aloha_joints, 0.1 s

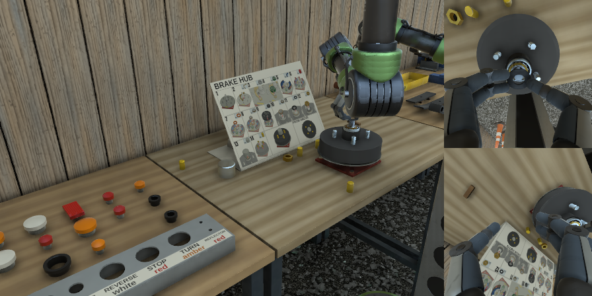R joints -19 -19 126 -32 -83 -127, 378 -180 203, 0 0 -100, -80 60 0, 59, tips 0 -39 145, 12 38 146, -12 37 146. L joints -38 -11 112 38 -86 111, 296 -38 154, -1 -1 -100, -33 -94 2, 25, tips 0 22 129, 12 -21 131, -12 -20 131. Torso joints 837. Base. Camera -415 961 618, 74 -52 -43, -59 -81 -5
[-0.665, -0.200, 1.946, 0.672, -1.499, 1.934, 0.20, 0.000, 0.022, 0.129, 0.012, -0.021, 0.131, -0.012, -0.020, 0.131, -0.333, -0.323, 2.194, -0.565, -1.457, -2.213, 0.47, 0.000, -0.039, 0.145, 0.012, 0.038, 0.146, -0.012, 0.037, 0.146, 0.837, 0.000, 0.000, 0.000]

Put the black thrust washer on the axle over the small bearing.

[-0.662, -0.205, 1.907, 0.680, -1.464, 1.902, 0.08, 0.000, 0.015, 0.126, 0.012, -0.015, 0.129, -0.012, -0.015, 0.128, -0.333, -0.323, 2.194, -0.564, -1.457, -2.213, 0.47, 0.000, -0.039, 0.145, 0.012, 0.038, 0.147, -0.012, 0.038, 0.146, 0.837, 0.000, 0.000, 0.000]
